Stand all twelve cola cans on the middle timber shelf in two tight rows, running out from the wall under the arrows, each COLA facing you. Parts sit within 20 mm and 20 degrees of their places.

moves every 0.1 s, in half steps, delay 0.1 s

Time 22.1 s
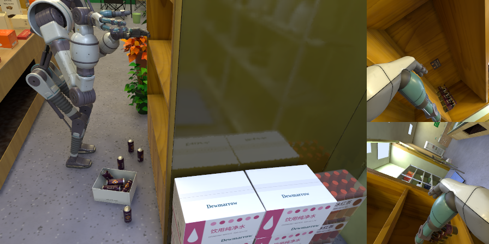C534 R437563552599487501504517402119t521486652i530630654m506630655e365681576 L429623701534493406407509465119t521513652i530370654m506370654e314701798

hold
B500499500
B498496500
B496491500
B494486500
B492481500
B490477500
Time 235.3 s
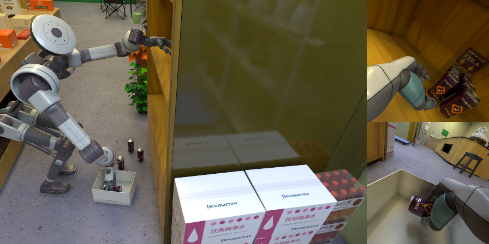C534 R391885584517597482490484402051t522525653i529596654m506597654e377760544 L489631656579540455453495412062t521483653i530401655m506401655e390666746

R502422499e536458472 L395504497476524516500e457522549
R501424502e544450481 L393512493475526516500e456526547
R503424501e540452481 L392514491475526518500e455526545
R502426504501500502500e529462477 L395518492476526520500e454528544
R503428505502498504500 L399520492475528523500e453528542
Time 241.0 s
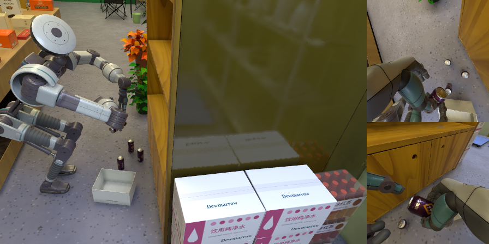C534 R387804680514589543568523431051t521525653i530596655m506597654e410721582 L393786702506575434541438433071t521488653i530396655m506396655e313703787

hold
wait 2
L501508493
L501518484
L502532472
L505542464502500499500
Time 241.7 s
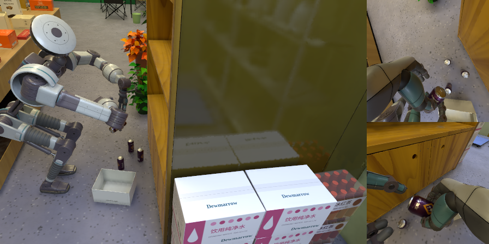C534 R387804680514589543568523431051t521525653i530596655m506597654e410721582 L393788700506575434541438433071t521488653i530396655m506396655e314707786

L505550455
L505550454501500497500
L503544459e521536479
L501536469
L502524481
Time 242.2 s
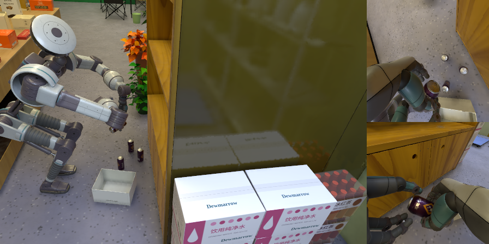C534 R387804680514589543568523431051t521525653i530596655m506597654e410721582 L394799690506575435540438433071t521488653i530396655m506396655e319716781

L500516487
L502506495
hold
hold
hold
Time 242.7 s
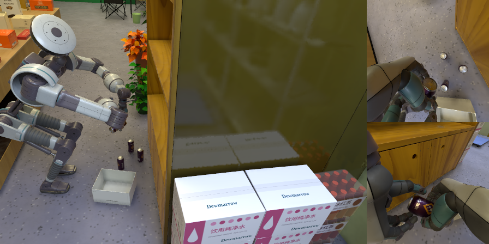C534 R387804680514589543568523431051t521525653i530596655m506597654e410721582 L394803687507575435540438433071t521488653i530396655m506396655e320719779

hold
hold
L499498498
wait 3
Lt500495500i500503500m500504500
Lt500492500i500507500m500507500
Lt500489500i500510500m500510500
Lt500489500i500511500m500511500
Lt500490500i500511500m500507500
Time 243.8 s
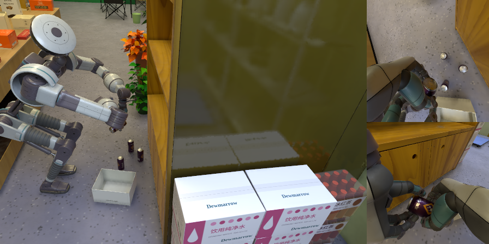C534 R387804680514589543568523431051t521525653i530596655m506597654e410721582 L394803687507576435540438433053t521478653i530405655m506405655e320719779

Lt500498499i500503499m500502499
Lt501486497i499509498m500505498
Lt502474494i499516496m500509497
Lt503471493i499518496m500510497
Lt503470493i500520496m500513497
hold
Li500520496
hold
R498500501t501515497i500490499m500495499 L500498500
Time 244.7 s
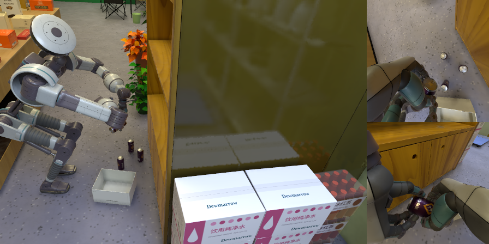C534 R387804680514589543568523431051t521525653i530596655m506597654e410721582 L394803687507576435540438432050t521477653i530407654m506406654e320719779

Rt501500500i500499500m500499500 L500496500
R500498500t500499500i500501500m500501500 L500494500
R500496500 L500494500
R500496500t500500499i500501500m500501500 L500494500
R498496501t500499500i500501500m500501500 L500494500
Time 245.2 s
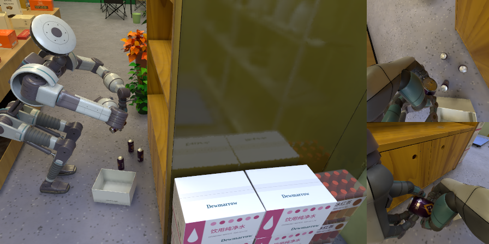C534 R387803680514589543568523431056t521523653i530599655m506600654e410721582 L394802687507576435540438432050t521477653i530407654m506406655e320719780

R499494498t500495500i500505500m500504500
R497492495t500489501i500509500m500509500
R497482488t500487501i500511500m500513500
R495468480t500490500i500506500m500508500
R500454471503502501500i500501500m500501500 L503498501500502500500
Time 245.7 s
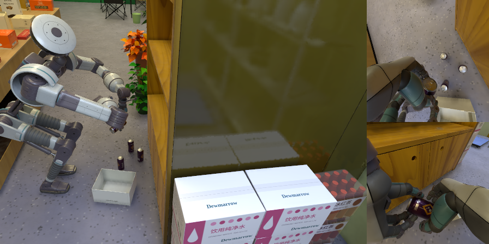C534 R386801679514589543568523431078t521512654i530609655m506611655e410720581 L394802687507576435540438432050t521477653i530407654m506406655e320719780

R508444461504504503500i500497500m500497500 L507496501501504497500
R516442455504506505500m500496500 L515490499503508492500
R523448451505508506500m500497500 L522478499503512488500
R531458452508508507500 L531464501504518485500
R537468452511510508500 L538454502506522480500
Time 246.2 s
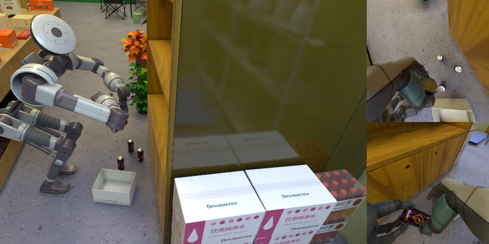C534 R390787668513588546564528429079t521509653i530607655m506608655e414713569 L398799687508576436531437429050t521477653i530407654m506406655e321719780

R537476456511510510500 L547448500507526477500
R535484461509510509500 L548446499506528475500
R532486469506510508500 L551444500505528473500
R528488471505510506500 L548442499504528471500e508476507
R520490477504508505500 L539452499505522478500e508478507
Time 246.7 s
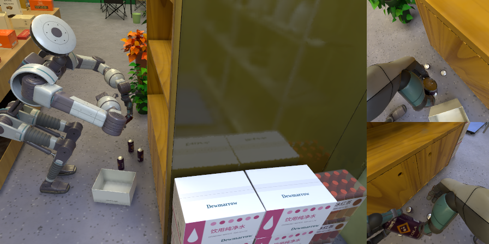C534 R399781658510584553554540426078t521509653i530607655m506608655e414708547 L411784688510578439496439421050t521477653i530407654m506406655e325714781

L521474501501512488500
L504494500
hold
hold
R510494489504504503500 L520474500502510490500
